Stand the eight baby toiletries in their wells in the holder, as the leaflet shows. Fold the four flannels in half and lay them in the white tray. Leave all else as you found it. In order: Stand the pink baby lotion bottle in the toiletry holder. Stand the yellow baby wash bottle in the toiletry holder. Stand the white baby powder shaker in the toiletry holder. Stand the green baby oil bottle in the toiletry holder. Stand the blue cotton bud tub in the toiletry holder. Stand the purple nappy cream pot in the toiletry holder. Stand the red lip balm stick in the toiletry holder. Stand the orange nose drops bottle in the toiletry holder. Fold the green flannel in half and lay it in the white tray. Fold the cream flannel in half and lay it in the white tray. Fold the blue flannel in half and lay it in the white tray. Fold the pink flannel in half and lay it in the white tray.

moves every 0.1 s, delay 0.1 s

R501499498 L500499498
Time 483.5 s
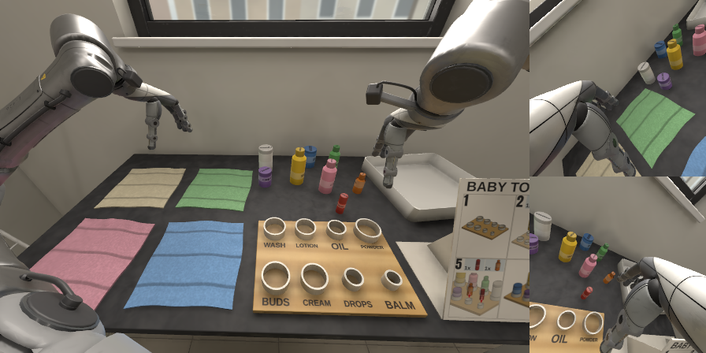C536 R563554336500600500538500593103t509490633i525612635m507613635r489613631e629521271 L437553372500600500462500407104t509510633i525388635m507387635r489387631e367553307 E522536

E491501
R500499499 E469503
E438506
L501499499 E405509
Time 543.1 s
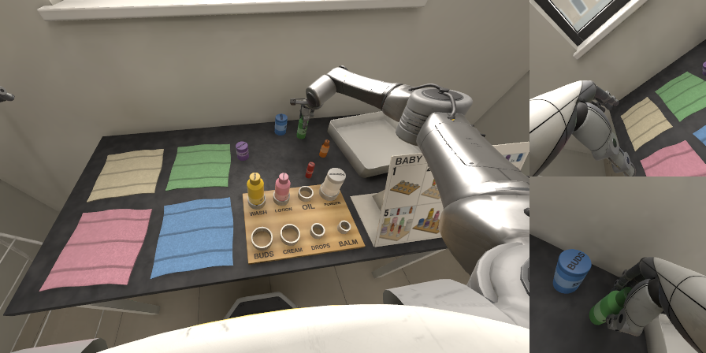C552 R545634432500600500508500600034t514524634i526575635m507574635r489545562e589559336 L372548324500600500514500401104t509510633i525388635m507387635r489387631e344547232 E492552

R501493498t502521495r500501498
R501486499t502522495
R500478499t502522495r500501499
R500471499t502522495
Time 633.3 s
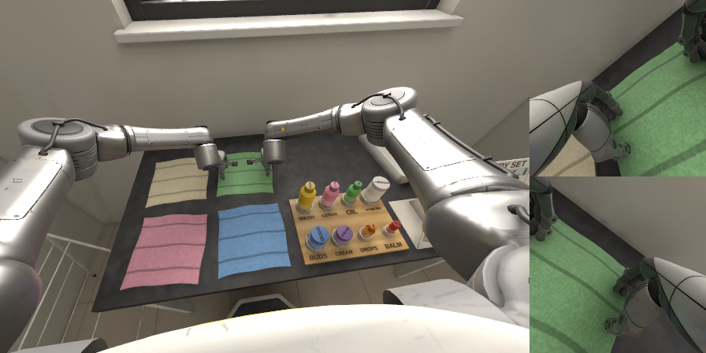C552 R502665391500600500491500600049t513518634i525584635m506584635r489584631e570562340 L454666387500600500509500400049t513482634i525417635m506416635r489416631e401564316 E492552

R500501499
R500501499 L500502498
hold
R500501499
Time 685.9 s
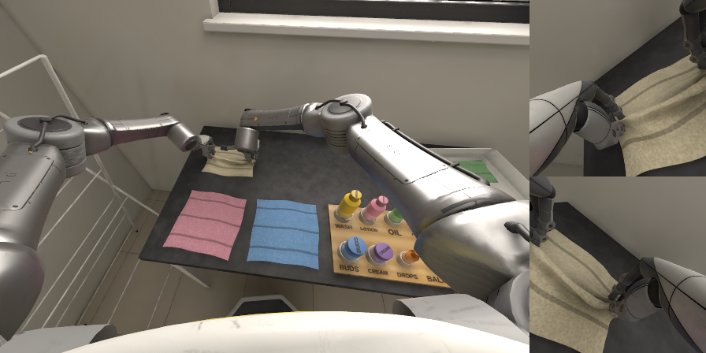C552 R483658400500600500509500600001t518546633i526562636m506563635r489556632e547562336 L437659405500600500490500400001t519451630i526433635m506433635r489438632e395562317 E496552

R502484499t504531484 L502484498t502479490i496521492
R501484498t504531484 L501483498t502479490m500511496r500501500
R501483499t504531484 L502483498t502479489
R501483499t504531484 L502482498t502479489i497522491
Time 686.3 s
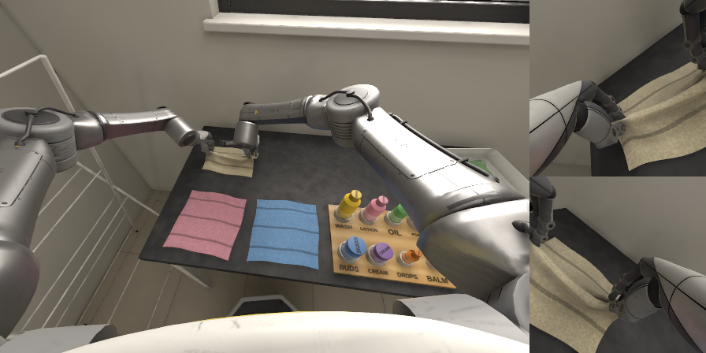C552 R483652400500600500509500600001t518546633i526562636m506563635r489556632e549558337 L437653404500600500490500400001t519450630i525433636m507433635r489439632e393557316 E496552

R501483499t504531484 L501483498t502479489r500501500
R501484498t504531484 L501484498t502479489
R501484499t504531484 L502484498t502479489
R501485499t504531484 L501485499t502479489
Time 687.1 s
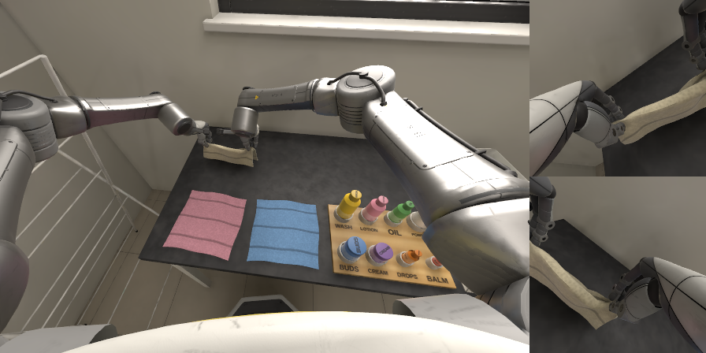C552 R483640400500600500509500600001t518546633i526562636m506563635r489556632e551550338 L437641404500600500490500400001t519450630i525433636m507434635r489440632e390550316 E496552

Rt504531484 Lt502479489
Rt504531484 Lt502479489
Rt504531484 Lt502479489
Rt504531484 Lt502479489
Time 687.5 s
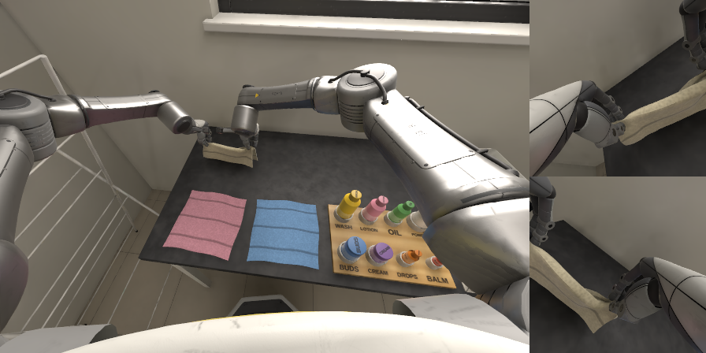C552 R483640400500600500509500600001t518546633i526562636m506563635r489556632e551550338 L437641404500600500490500400001t519450630i525433636m507434635r489440632e390550316 E496552

Rt504531484 L502498498t502479489
Rt504531484 Lt502479489
Rt504531484 Lt502479489
Rt504531484 Lt502479489
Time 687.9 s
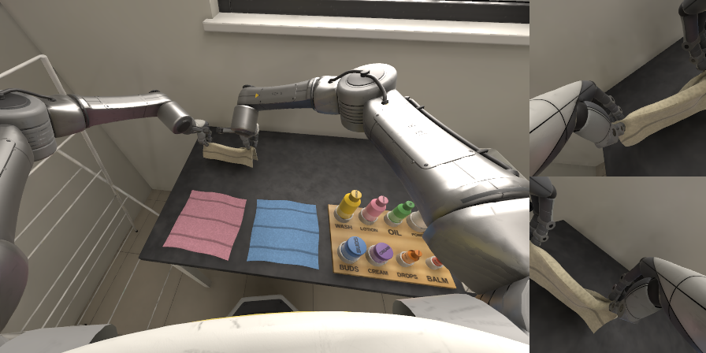C552 R483640400500600500509500600001t518546633i526562636m506563635r489556632e551550338 L437641404500600500490500400001t519450630i525433636m507434635r489440632e390550316 E496552

Rt504531484 Lt502479489
Rt504531484 Lt502479489
Rt504531484 Lt502479489
Rt504531484 Lt502479489
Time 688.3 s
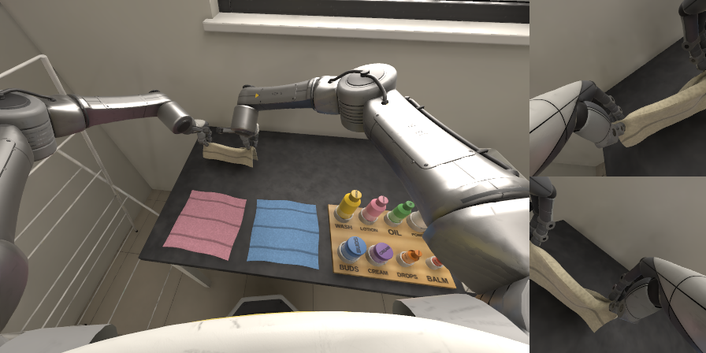C552 R483640400500600500509500600001t518546633i526562636m506563635r489556632e551550338 L437641404500600500490500400001t519450630i525433636m507434635r489440632e390550316 E496552

R504497498t504531484 L504497497t502479489
R508496498500499500500t504531484 L508496496500499500500t502479489
R513494498500498500500t504531484 L512494495500498501500t502479489
R517493497500498500500t504531484 L517493493500497501500t502479489
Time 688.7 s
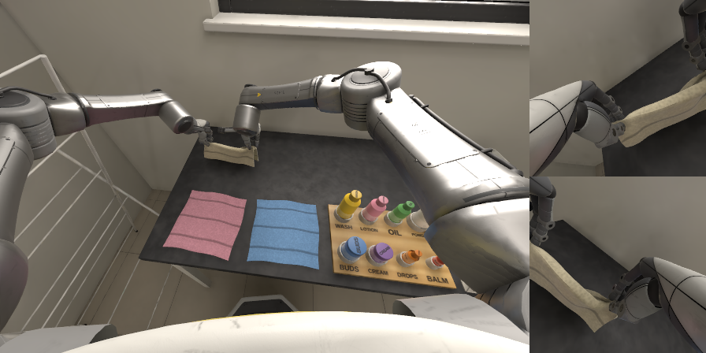C552 R487638399500600500507500600001t518546633i526562636m506563635r489556632e555549338 L441639403500600500492500400001t519450630i525433636m507434635r489440632e391548316 E496552

R521492497500497500500t504531484m500489495 L521491492500497500500t502479489
R523492496500496500500t504531484 L523490490500497500500t502479489
R524491496500496500500t504531484 L524490490500496501500t502479489
R524490496500497500500t504531484 L524490490500496501500t502479489
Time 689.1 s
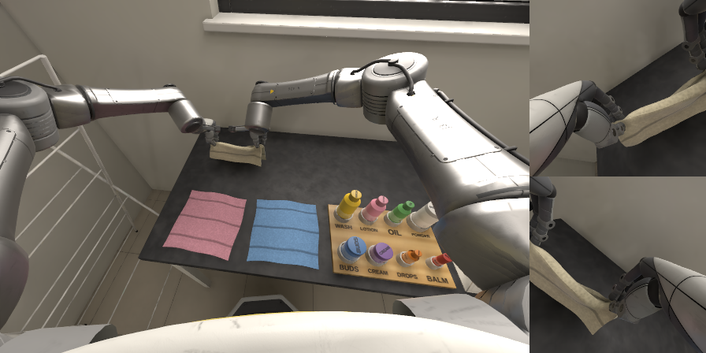C552 R495636399501600501503499600001t518546633i526562636m507562635r489556632e565544338 L449636400500600500497500400001t519450630i525433636m507433635r489440632e394545318 E496552

R524490497499497500500t504531484 L524490490500496500500t502479489
R523491497499496500500t504531484 L524490491500496500500t502479489
R523491496500496500500t504531484 L523490491500497500500t502479489
R523491496500497500500t504531484 L523490490500497500500t502479489
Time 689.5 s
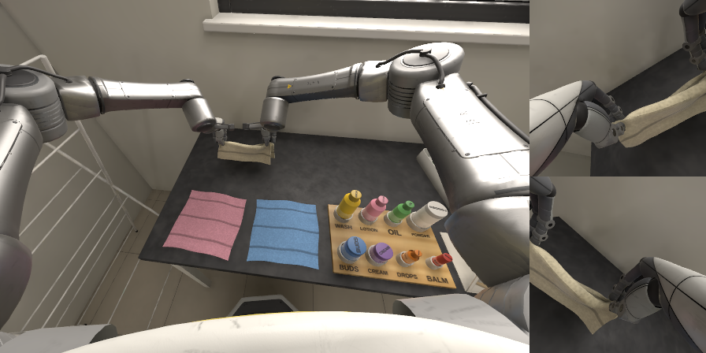C552 R506631397500600501497499600001t518546633i526562636m507562635r489556632e576540337 L460632396500600500503500400001t519450630i525433636m507433635r489440632e399542321 E496552

R523490496499497500500t504531484 L524489490500496500500t502479489
R523490497499496500500t504531484 L524490490499496501500t502479489
R523490497500496500500t504531484 L524490491499497501500t502479489
R523491496500496500500t504531484 L524490491500497500500t502479489i497522491
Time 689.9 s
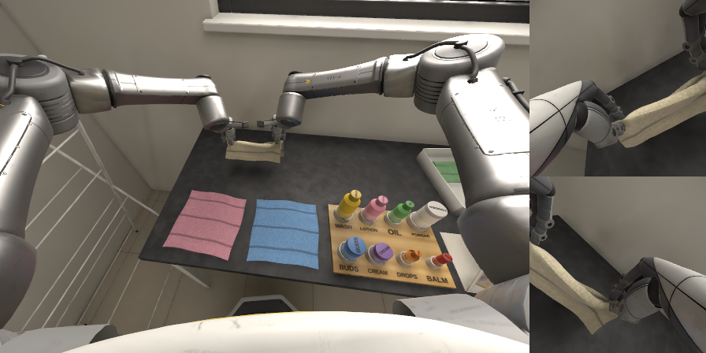C552 R516628397500600501491499600001t518546633i526563636m507562635r489556632e586537334 L470628392500600500508500400000t519450630i525433636m507434635r489440632e405539324 E496552

R523491496500496500500t504531484i496478490 L523491490500496500500t502479489
R523491496500497500500t504531484 L523490490500496500500t502479489
R522490497499497500500t504531484 L523490491500496500500t502479489
R523490497499496500500t503529485i492487494r500499500 L523490491500496501500t502479489
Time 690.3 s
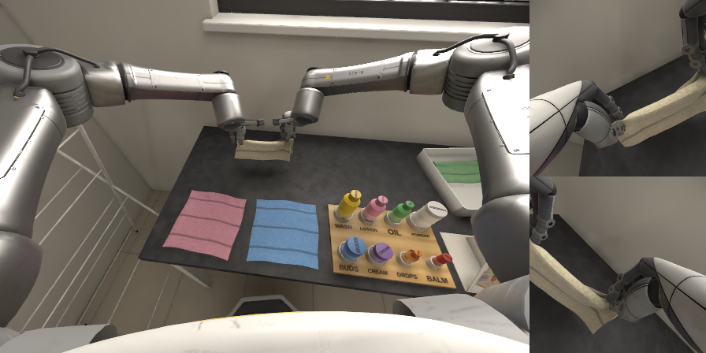C552 R525624396500600500487500599000t519552631i529553633m507564636r489556632e595533330 L479624389500600500514500401000t519450630i524433636m507434635r489440632e412537326 E496552

R522491496500496500500t502524486m499487494 L523490490500497501500t502479489
R522491496500497500500t502523487i492487494 L523490490500497500500t502479489
R519492497500497500500t502523487 L520492492500497500500t502479489
R515493497500497500500t502523487i495482491 L516493494500497500500t502479489
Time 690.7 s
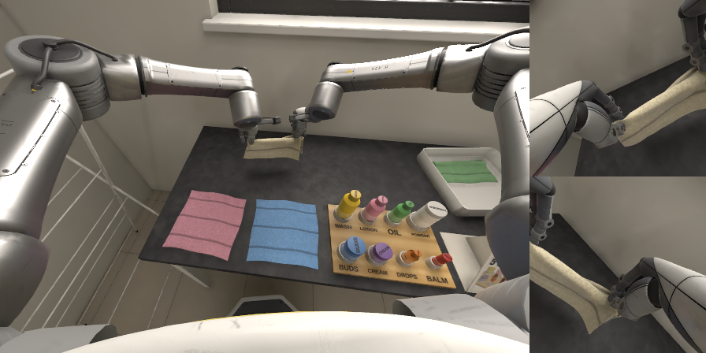C552 R535621395500600501481499598000t519553631i524560636m506563636r489555632e604531326 L490620386500600500519500402000t519450630i524433636m507434635r489440632e419535328 E496552

R510495497t502523487 L510495495t502479489
R507497498t502523487 L506496496500499500500t502479489
Rt502523487i497480491 Lt502479489
Rt502523487 Lt502479489
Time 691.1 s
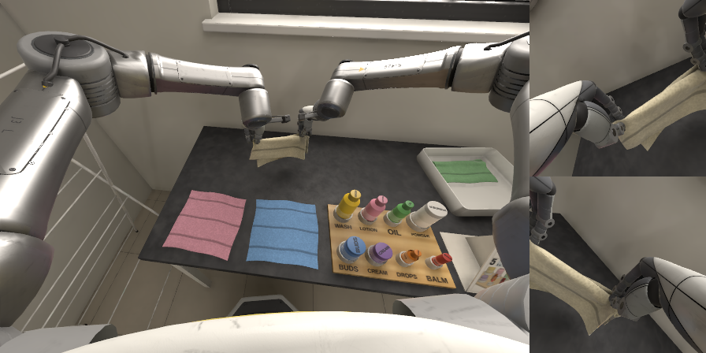C552 R538620394500600500480500598000t519553631i524560636m506563636r489555632e607530324 L493619385500600500520500402000t519450630i524433636m507434635r489440632e423535329 E496552

Rt502523487 Lt502479489
Rt502523487 L499499498t502479489
R500498499500499500500t502523487 L499499498t502479489
Rt502523487 Lt502479489
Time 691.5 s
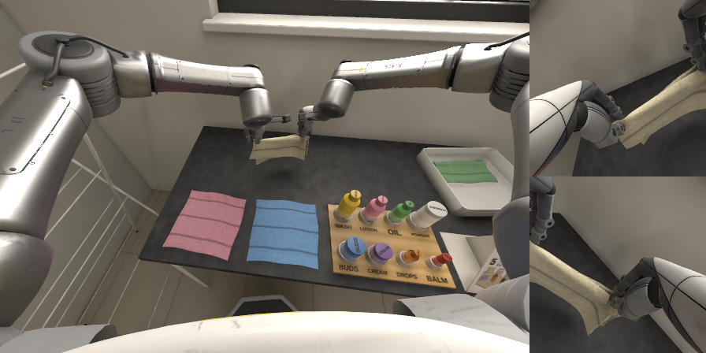C552 R538620394500600500479500598000t519553631i524560636m506563636r489555632e607530323 L493619384500600500520500402000t519450630i524433636m507434635r489440632e423535329 E496552

Rt502523487 L498499499t502479489
R499499498t502523487 L496500499t502479489
Rt502523487 Lt502479489
Rt502523487 Lt502479489
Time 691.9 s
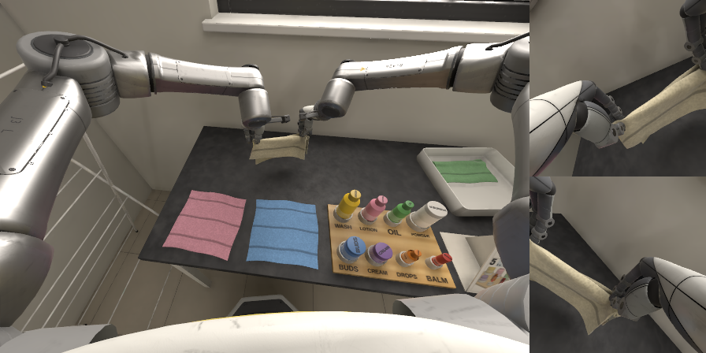C552 R538620394500600500479500598000t519553631i524560636m506563636r489555632e607530323 L492620385500600500520500402000t519450630i524433636m507434635r489440632e422535329 E496552

Rt502523487 Lt502479489
Rt502523487 Lt502479489
Rt502523487 Lt502479489
Rt502523487 Lt502479489
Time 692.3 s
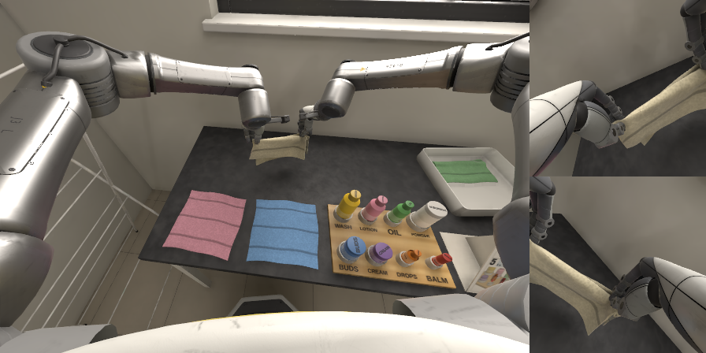C552 R538620394500600500479500598000t519553631i524560636m506563636r489555632e607530323 L492620385500600500520500402000t519450630i524433636m507434635r489440632e422535329 E496552

R499499499t502523487 Lt502479489
Rt502523487 Lt502479489
Rt502523487 Lt502479489
Rt502523487 Lt502479489
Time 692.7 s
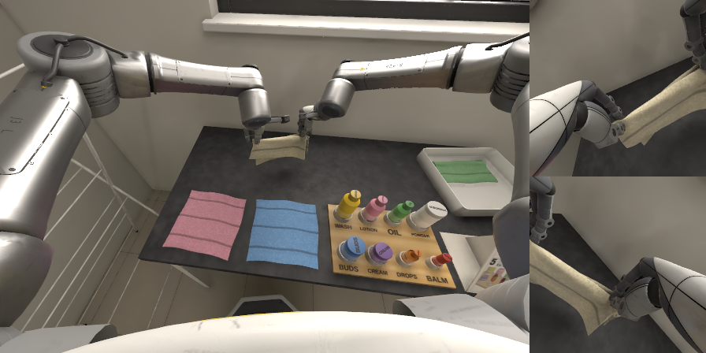C552 R538620394500600500479500598000t519553631i524560636m506563636r489555632e607530323 L492620385500600500520500402000t519450630i524433636m507434635r489440632e422535329 E496552

Rt502523487 Lt502479489
Rt502523487 Lt502479489
R499499500t502523487 L498499500t502479489
R499500502t502523487 L498500503t502479489
R498502506t502523487 L497502506t502479489
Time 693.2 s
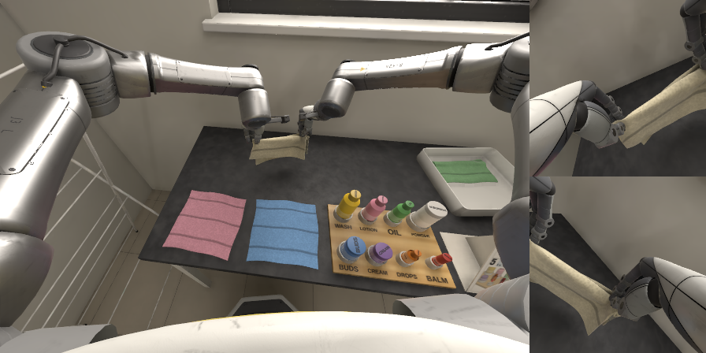C552 R538620395500600500479500598000t519553631i524560636m506563636r489555632e607530324 L492620385500600500520500402000t519450630i524433636m507434635r489440632e422535329 E496552

R497504509t502523487 L496503509t502479489
R496505512t502523487 L495504512t502479489
R496505515t502523487 L495505515t502479489
R496506516t502523487 L495506516t502479489
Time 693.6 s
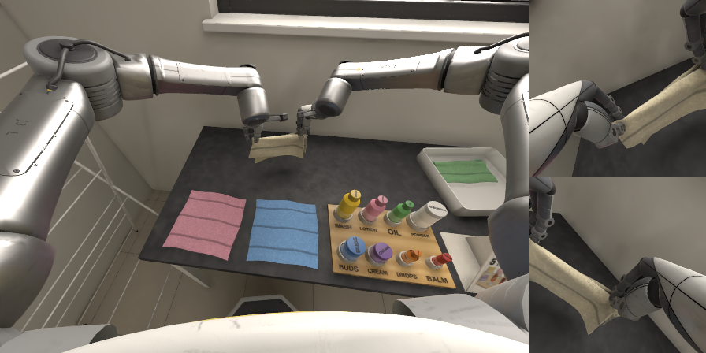C552 R536622401500600500479500598000t519553631i524560636m506563636r489555632e603533326 L491622391499600500520500402000t519450630i524433636m507434635r489440632e423538329 E496552

R496506516t502523487 L495506516t502479489
R495506517t502523487 L495506517t502479489
R496506517t502523487 L495506517t502479489
R495506516t502523487 L495506517t502479489
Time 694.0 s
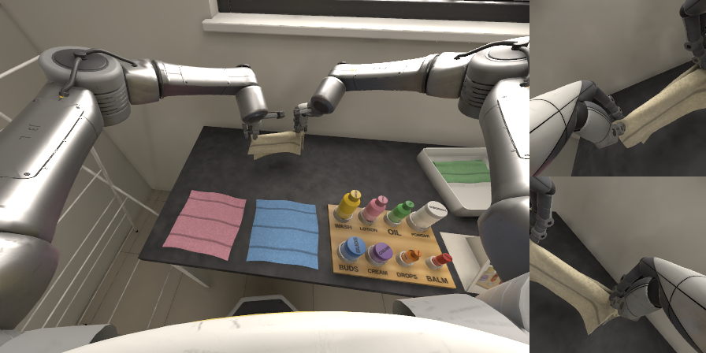C552 R535625408500600500479500598000t519553631i524560636m506563636r489555632e598538329 L489625399499600499520499402000t519450630i524433636m507434635r489440632e426541329 E496552

R495505516t502523487 L495506516t502479489
R496505517t502523487 L495506516t502479489
R496506517t502523487 L495506517t502479489
R496507516t502523487 L496506516t502479489
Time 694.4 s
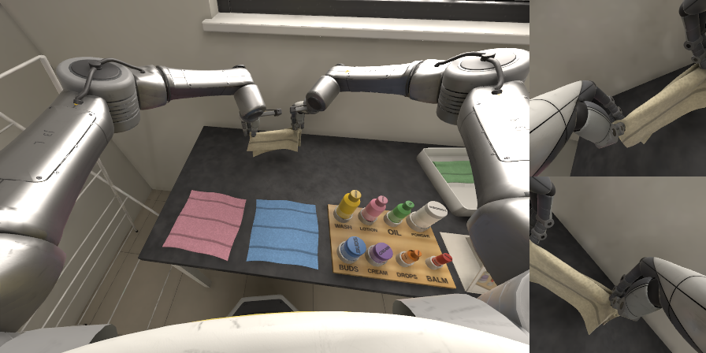C552 R533628415500600500479500598000t519553631i524560636m506563636r489555632e592543332 L487628406499600499520499402000t519450630i524433636m507434635r489440632e429546330 E496552

R496507514t502523487 L495507515t502479489
R496509511501501500500t502523487 L496509511t502479489
R498513506t502523487 L497513506t502479489
R499516501t502523487 L498515501t502479489
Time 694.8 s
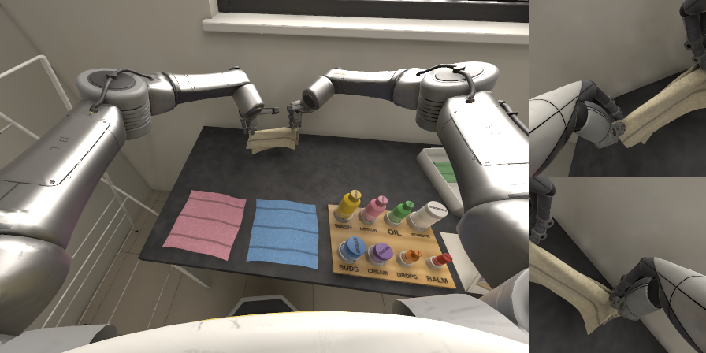C552 R532632421500600500479500598000t519553631i524560636m506563636r489555632e587549333 L486632412500600499520499402000t519450630i524433636m507434635r489440632e432550330 E496552

R500517498t502523487 L499517498t502479489
R500517495t502523487 L500518496t502479489
R500516494t502523487 L500516495t502479489
R501514491t502523487 L501513491t502479489
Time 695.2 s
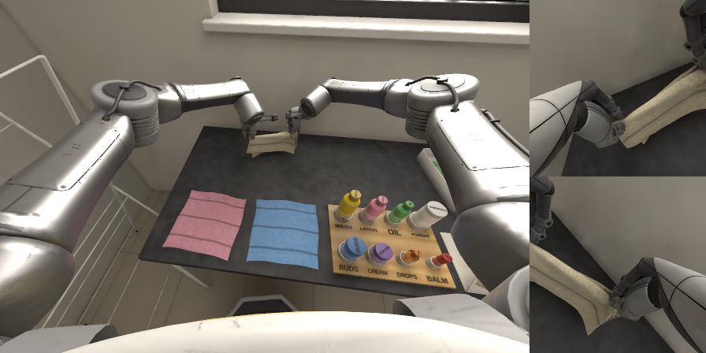C552 R532641421500600500480500598000t519553631i524560636m506563636r489555632e586554333 L486641411500600500520500402000t519450630i524433636m507434635r489440632e434555329 E496552

R502510486t502523487 L501510486t502479489
R503506483t502523487 L502507482t502479489
R503504481t502523487 L503505480500499500500t502479489
R503504479t502523487 L503504480t502479489
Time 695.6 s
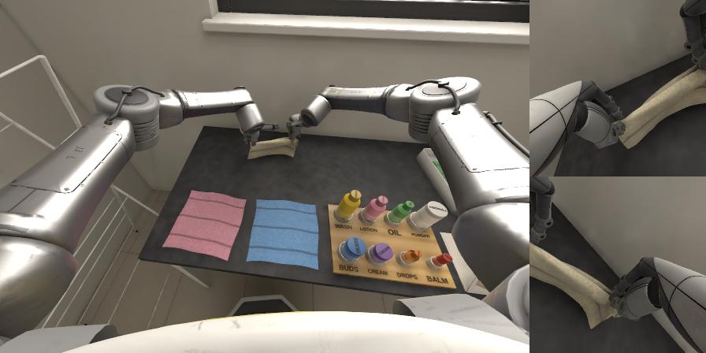C552 R533645416500600501480499598000t519553631i524560636m506563636r489555632e590553332 L488645406500600500520500402000t519450630i524433636m507434635r489440632e432555329 E496552

R504503479t502523487 L503504481t502479489
R503504480t502523487 L503504480t502479489
R504505480t502523487 L503504480t502479489
R503506480t502523487 L503505481t502479489
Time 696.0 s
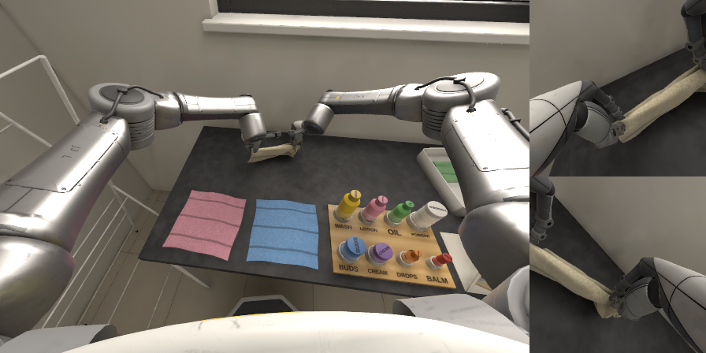C552 R535648407500600501480499598000t519553631i524560636m506563636r489555632e594550331 L490647397500600500521500402000t519450630i524433636m507434635r489440632e430554329 E496552

R503507481t502523487 L503507481t502479489
R503508482t502523487 L502509482t502479489
R503510483t502523487 L502510483t502479489
R502511483t502523487 L502511483t502479489
